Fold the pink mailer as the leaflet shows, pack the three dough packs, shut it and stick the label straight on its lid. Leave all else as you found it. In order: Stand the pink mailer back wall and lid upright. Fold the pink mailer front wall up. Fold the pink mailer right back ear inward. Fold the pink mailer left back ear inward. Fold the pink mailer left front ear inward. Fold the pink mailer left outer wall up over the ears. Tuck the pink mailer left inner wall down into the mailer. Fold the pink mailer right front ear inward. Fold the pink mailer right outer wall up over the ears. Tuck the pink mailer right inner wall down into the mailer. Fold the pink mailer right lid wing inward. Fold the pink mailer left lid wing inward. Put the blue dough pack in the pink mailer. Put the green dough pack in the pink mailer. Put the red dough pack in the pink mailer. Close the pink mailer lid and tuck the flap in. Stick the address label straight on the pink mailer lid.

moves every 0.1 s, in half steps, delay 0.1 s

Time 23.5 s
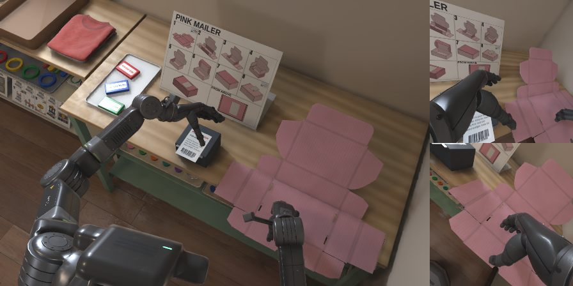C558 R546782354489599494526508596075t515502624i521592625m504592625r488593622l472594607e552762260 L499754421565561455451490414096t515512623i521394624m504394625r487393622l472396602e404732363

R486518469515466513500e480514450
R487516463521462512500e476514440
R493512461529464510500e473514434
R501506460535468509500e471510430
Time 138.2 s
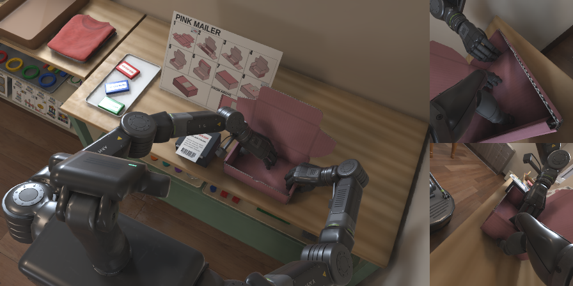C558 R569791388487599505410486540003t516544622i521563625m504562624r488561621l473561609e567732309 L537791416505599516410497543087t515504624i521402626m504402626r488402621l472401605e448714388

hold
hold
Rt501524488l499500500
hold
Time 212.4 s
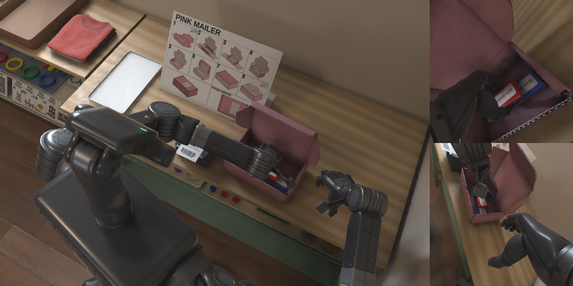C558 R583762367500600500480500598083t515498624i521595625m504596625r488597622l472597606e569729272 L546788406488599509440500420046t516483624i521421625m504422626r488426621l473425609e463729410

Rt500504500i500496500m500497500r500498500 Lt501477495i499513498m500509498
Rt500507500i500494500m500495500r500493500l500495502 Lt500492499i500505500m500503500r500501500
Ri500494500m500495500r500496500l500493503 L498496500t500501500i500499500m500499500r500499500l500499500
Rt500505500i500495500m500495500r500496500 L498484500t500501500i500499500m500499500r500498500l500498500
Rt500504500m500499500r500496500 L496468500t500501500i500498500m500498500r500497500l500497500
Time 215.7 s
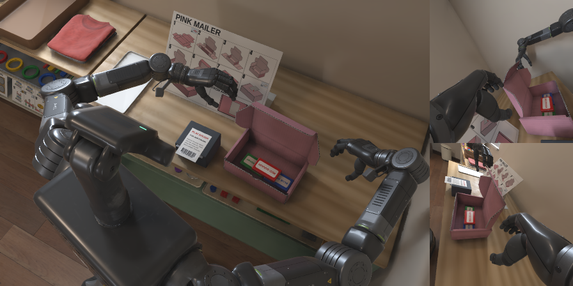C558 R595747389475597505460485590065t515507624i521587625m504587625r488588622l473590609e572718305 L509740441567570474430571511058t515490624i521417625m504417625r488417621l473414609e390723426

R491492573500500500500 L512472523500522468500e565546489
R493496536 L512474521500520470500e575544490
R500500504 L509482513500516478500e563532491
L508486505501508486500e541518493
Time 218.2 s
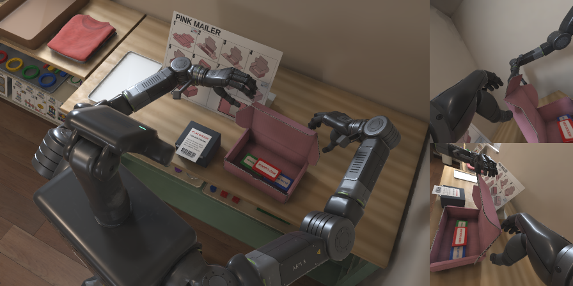C558 R580746409474596504459485590065t515507624i521587625m504587625r488588622l473590609e565714322 L524737439578550463454587520065t515494624i521414625m504413625r488412621l472410609e415740420

hold
R492498499500504504500 L505500490506498504500
R482500501499510508500 L518508475517492513500
R474502502501514510500 L527512462526488522500e479478518
R472502502501516510500 L529512456528488524500e480468525
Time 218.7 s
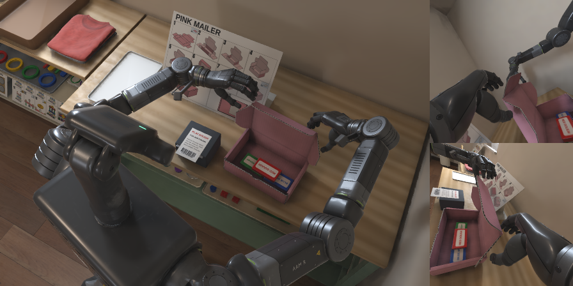C558 R579746410472596505463484591065t515507624i521587625m504587625r488588622l473590609e565716321 L526739437577555467450584523065t515494624i521414625m504413625r488412621l472410609e414739420

R472504502501516510500 L529512458530488524500
R472504502501516512500 L531514458530486524500
R470506494507510513500e498532468 L517518457529490514500
R472510478517500509500t501504501 L495522454530500496500t500498500i500501500
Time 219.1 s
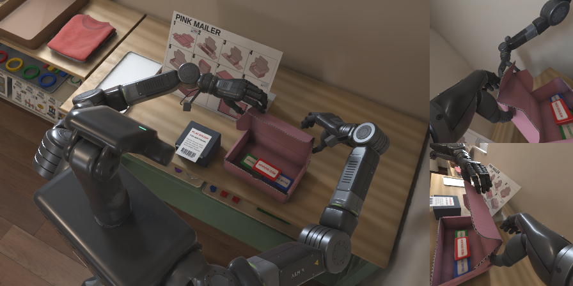C558 R573747410465593509474482595068t514503624i521587625m504587625r488588622l473590609e564723317 L532742430567573487434567534068t515495624i521412625m504413625r488412621l472410609e411731426

R473514462525492508500t502506501 L478530450531508486500t500496500
R473516458527488508500 L472532450529510482500
R477520460528488506500t502507501 L471536454527512484500t501496500
R477526462528486502500 L473542458523518486500t501495500
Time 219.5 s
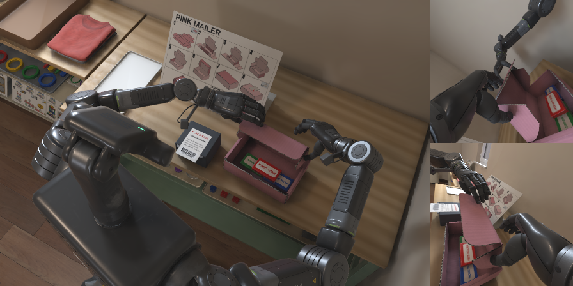C558 R567749405459589521473466590068t514504624i521587625m504587625r488588622l473590609e563732307 L529746422572570501439562548069t514496624i520411625m504413625r488412621l472410609e405734424

R479528462528484502500t503507500 L475544464519524487500t501495501i501503501
R479530462528482502500 L474546466517526487500
R482532467526480500500 L474544472515528489500i501504501e496528472
R484534471524480498500t502505500 L476546476515530491500t502496500e503520480
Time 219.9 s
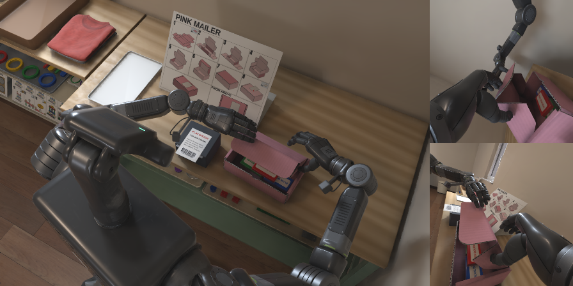C558 R563755398455583533465450579066t515506624i521587625m504587625r488588622l473590609e559741298 L523754414578562501453559565067t514494624i521411626m504413625r488412621l472410609e401742416

R486536475522478498500 L477546484515532493500t502496500i500501500m500501500r500505500l500504500
R488538477520478496500 L477546486512532495500t502493500i500502500m500502500l500505500
R489530481516482497500 L481536489508526495500t501494500
L489518491504514496500t501494500i500504500m500503500r500503500l500502500
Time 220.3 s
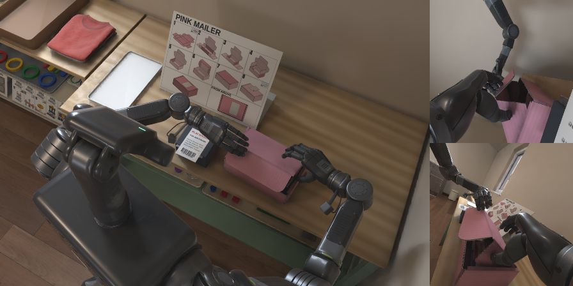C558 R561762392452578539453439564063t515508624i521587625m504587625r488588622l473590609e556745297 L519764410580559490471554579064t514492624i521412626m504414625r488416621l473414609e402745413

Ll500502500
Rt502501500 L498498496500502500500t501496500r500502500l500502500
Lt501497500i500501500
R498494502498502500500 L502492500498496500500t501499500
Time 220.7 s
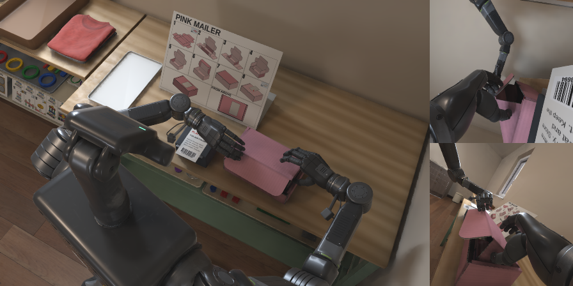C558 R560764391450577540450437560063t515509624i521587625m504587625r488588622l473590609e555745297 L517766409580558486476552582060t514490624i521414626m504416625r488419621l473417609e403746413

R499484508494508502500t502501501 L504480500492486499500
R499480508492510503500t502501501 L504476502492484499500t501500500i500500499
Rt501501501 Lt500499500m500499500
L502494500t500499500i500499500
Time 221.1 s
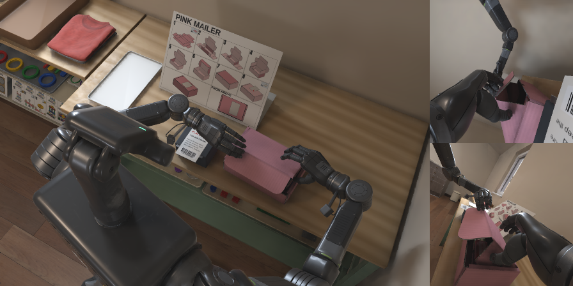C558 R560762392451578539453439564065t515506625i521587625m504587625r488588622l473590609e556745297 L518763410581558490471555578061t515492624i521414626m504416625r488419621l473417609e401746412

R498500500500500500500
hold
R502496496496504500500t501501499i500501500m500501500r500501500l500501500 L487488507500500502500t500499500m500499500r500499500l500499500
R511494487490510497500 L466470528498498504500t500503500i500497500m500496500r500495500l500495500
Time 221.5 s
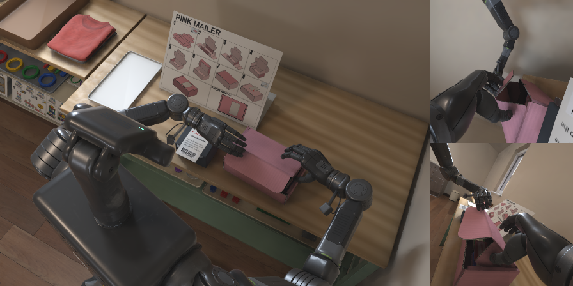C558 R560762392451579538454440565066t515506625i521587625m504587625r488588622l473590609e556745297 L518763410581557490470555578063t515492624i521413625m504416625r488419621l473417609e401746412

R511492483484518493500 L465464543495492508500t500507500i500495500m500492500r500489500l500490499e468466524
R503488486481524491500t500499500 L484478547489486517500t500508500i500495500m500492500r500489500l501493499
R495486490477526490500t499498500 L509492547484482523500t500505500i500496500
R495486492475528490500 L516500549484482527500l500497499
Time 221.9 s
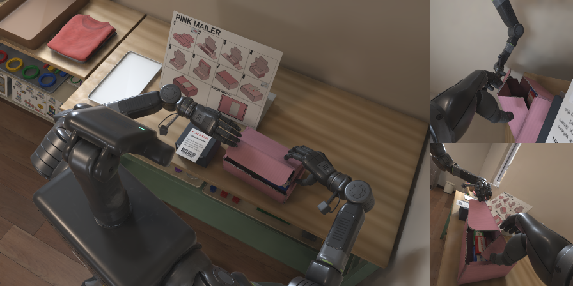C558 R562761390459584535459449576065t516507624i521588625m504588625r488588622l473590609e557744291 L513758417578562492462556574075t515498624i521408625m504408625r488409622l473408608e396741416

R496486494477528490500 L518500550486480527500
R494486494477528490500 L518500551486480529500i500504500
R492486493475526490500 L518502550484480527500i500505501
R492486493475526490500 L516500549484480527500i500505501
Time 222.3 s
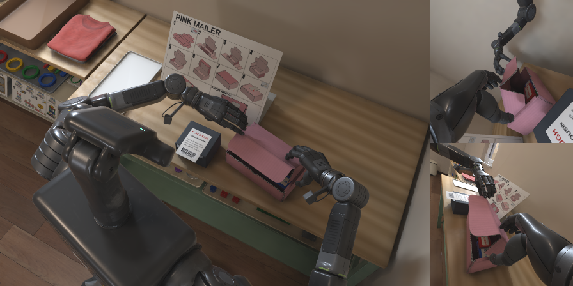C558 R562759388471592526473466590067t515506624i521588625m504588625r488589622l473590609e560742284 L516758428565575493443555561080t515500624i521403625m504407625r488407621l473405607e401735422

R494486494477528492500 L516500549484480527500i500506501
R494488494477528492500e518478503 L516500549486480527500
R494486494475528490500 L521506542486480529500i499506501
R494486496475526490500 L526518526486480529500e541472519
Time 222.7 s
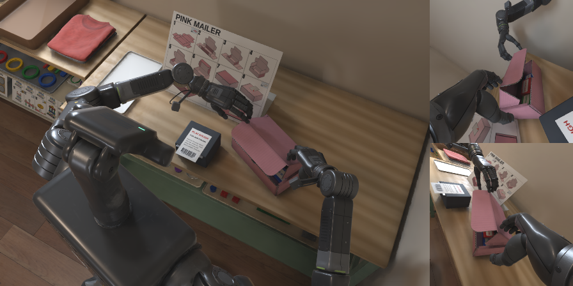C558 R561756387482597514489484598067t515506624i521588625m504588625r488589622l473590609e564738284 L519759438551586492425549545079t515500624i522405625m504407625r488407621l473405607e407730427

R480488503481526491500 L531530512484480527500i499505500e543480513
R455494517489524491500 L534540503484480527500
R432498527495522490500 L536542495484480527500
R428496531497522490500 L537542493486480527500
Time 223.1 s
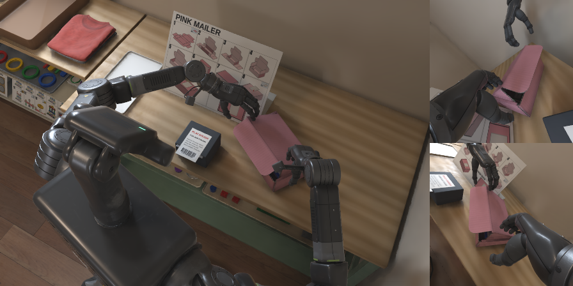C558 R557755387490599503507498600067t515506624i521588625m504588625r488589622l473590609e565736289 L525765442535593487412537528077t515500624i521409625m504407625r488407621l473405607e416726430

R427498533501518492500 L536544495486480527500i500500501
R429500533504510496500 L536546495486480527500
R429502533508504497500 L533556486488484521500i500499500
R429500533512500499500 L520578471i500498500
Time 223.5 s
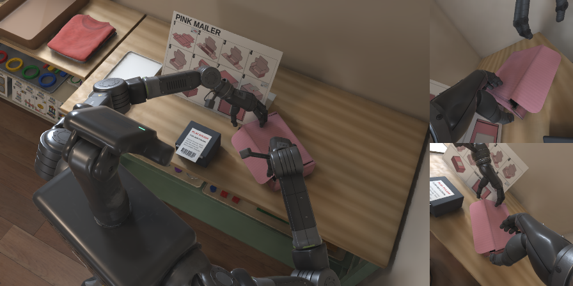C558 R542755394496600504519497598067t515506624i521588625m504588625r488589622l473590609e560740299 L532774441519596480403522512077t515500624i521409626m504406625r488407621l473405607e428725429

R434502531512500499500 L505592464499500508500
R439502534512500499500 L496590468t503496501m498496505
R533502494496500502500 L508502505498500504500t505494501m498497507 B500500500
Lt507493501i501501500r500502502
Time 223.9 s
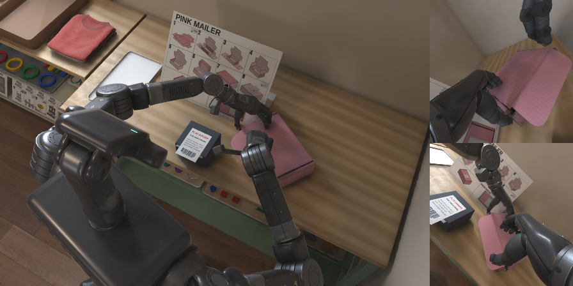C558 R527755401498599513519488597067t515506624i521588625m504588625r488589622l473590609e553744306 L535776440525595482404527506081t510503623i520407626m505409620r487405620l473405607e430728427

Lt507494501m498499506
Lr500501500
Lm499504502
L492506495m500505501
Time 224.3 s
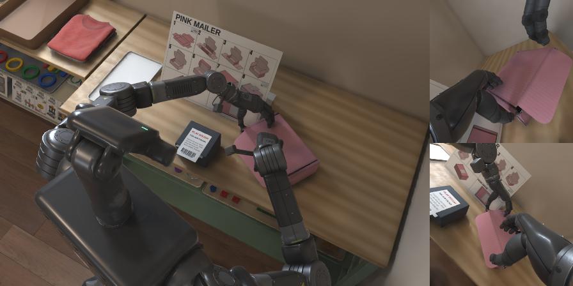C558 R535755398496600509520492598067t515506624i521588625m504588625r488589622l473590609e556743303 L537775441525595481404526506078t516498625i521408626m504403627r487407622l473405607e430727427

L496504498m500508500
L498502498500502504500t501500500m500510500
L496500498m500511500
Li500499500m500505500
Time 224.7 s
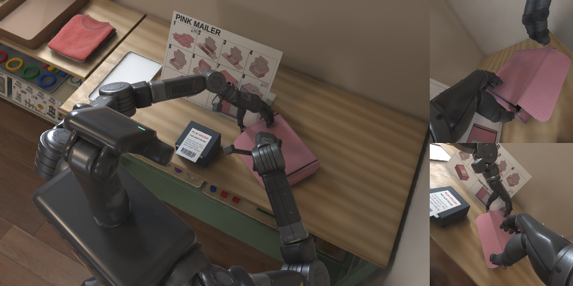C558 R534755399496600509520492598067t515506624i521588625m504588625r488589622l473590609e556742303 L537775441524595480403525506078t517497625i521408626m503401627r488407622l473405607e430727427

R499486490 L494488500t499500500m501502499
R499468480 L492470503t498501500
R504456476 L499440510m500503499
R508456477 L509416517i500501500m500504500e509454519
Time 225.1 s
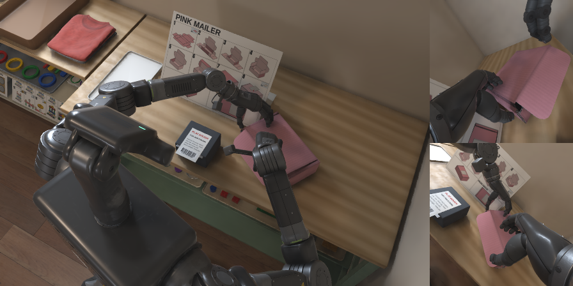C558 R534753397496600509520492598067t515506624i521588625m504588625r488589622l473590609e557742303 L536773442523595480403524506078t516497625i521407626m504403626r488407622l473405607e430726428

R507472482 L517416515t500497500m500500499
R505486488 L515436513t500489500i500505500m500501500
L508468505t500502500i500500499m500502500
L504484502i500499500
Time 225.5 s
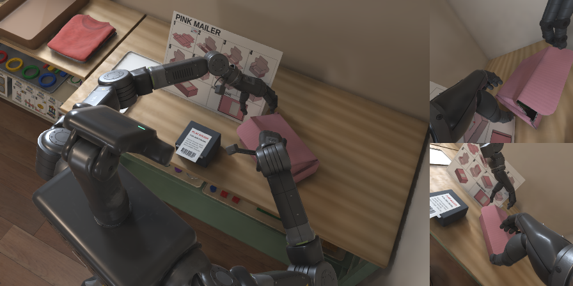C558 R536746394496600509520492598067t515506624i521588625m504588625r488589622l473590609e559739302 L538758445522595480403524506073t515494625i521408626m504405625r488407622l473405607e432718431

R498498500
hold
hold
hold
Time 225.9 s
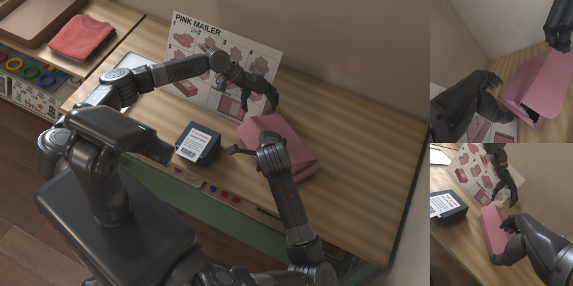C558 R536746394496600509520492598067t515506624i521588625m504588625r488589622l473590609e559739302 L539757445522595480403524506077t515499625i521407626m504407625r488407622l473405607e433717431

hold
hold
L498498496
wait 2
L502500498502500502500t500501500i500498500m500498500r500498500l500499500
L514508505509498511500t500507500i500493500m500493500r500492500l499495497
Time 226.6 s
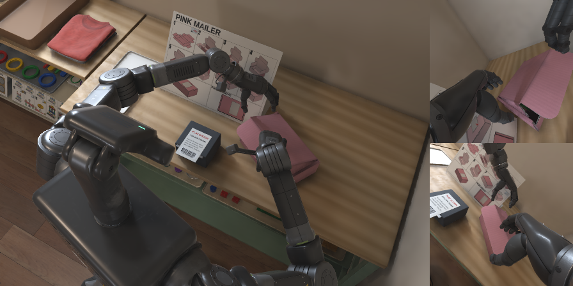C558 R536746394496600509520492598067t515506624i521588625m504588625r488589622l473590609e559739302 L539757445522595480403524506077t515499625i521407626m504407625r488407622l473405607e432717431

L527516510517496517500t500512499i500491500m500487500r500487500l500492496
L533518512520494522500t500511498i500493499l500493497
L533520512522494524500i500494499r500494500l499493497
L533522512524494524500l499496498
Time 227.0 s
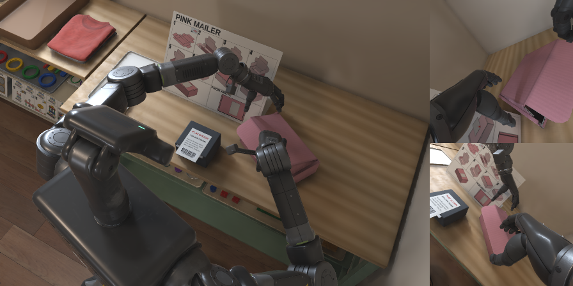C558 R536747394496600509520492598067t515506624i521588625m504588625r488589622l473590609e559739302 L543760448512599489401513506096t515510624i521398625m504396626r487395622l473399604e440714431

L533522512524496524500
L533522514524496524500
L533522514522494524500
L519528507515496515500
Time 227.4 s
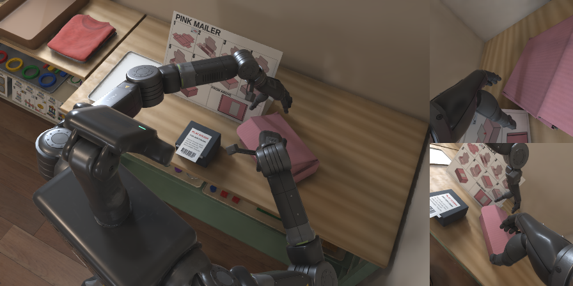C558 R536747394496600509520492598067t515506624i521588625m504588625r488589622l473590609e559739302 L549765452495600506400495503096t515513623i521395624m504394626r487393622l472396602e455709426

L504534500
L494540498
L494538498
L494538498
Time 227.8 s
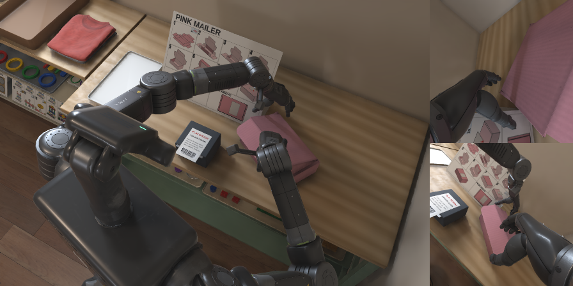C558 R536747393496600509520492598067t515506624i521588625m504588625r488589622l473590609e559739302 L551772453488599512401488501096t515513623i521394624m504394626r487393622l472396602e462710421

L494534496
L485522485
L474506476e456506529
L464500471e445502534
